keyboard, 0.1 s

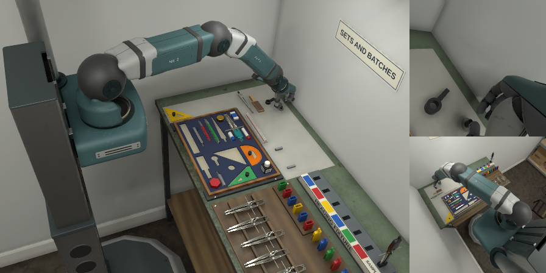R 342 1050 1261, 1 100 -1, 79 0 62, 8, tips 18 31 106, 18 63 108, 6 44 75. Base. Camera 1893, 2 70 72, 100 -3 0

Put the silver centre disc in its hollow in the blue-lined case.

> a1 f2
